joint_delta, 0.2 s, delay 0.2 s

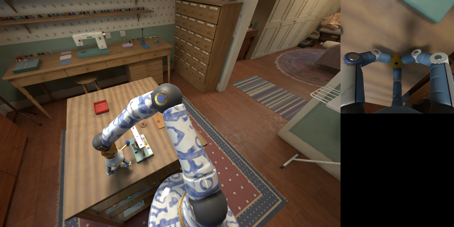R joints -4 48 55 111 -53 50 -102, 362 309 19, 0 -1 -100, -98 -18 0, 22, tips 0 -21 132, 15 9 132, -16 9 132. Torso joints 510. Base. Camera 18 129 720, 67 -19 -72, -28 -96 0

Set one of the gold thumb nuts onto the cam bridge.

R545440568486575565449485t500505498i494496496m505496496 B500500500
